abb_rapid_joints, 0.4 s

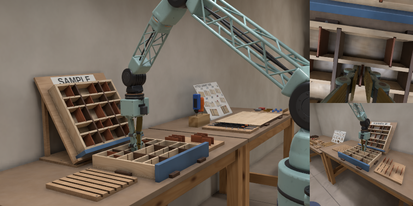R joints 14 50 90 0 41 -15, 870 -205 57, 0 0 -100, 2 -100 0, 16. Torso joints 149. Camera -177 1108 477, 58 -81 -12, -82 -58 -2
MoveAbsJ [13.6,49.7,89.7,-0.2,40.8,-14.8], vmax, fine, tool0;
g_MoveTo 16.0;
Set_torso [148.5];

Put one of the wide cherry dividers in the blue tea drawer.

MoveAbsJ [13.7,47.8,89.4,-0.2,42.8,-14.9], vmax, fine, tool0;
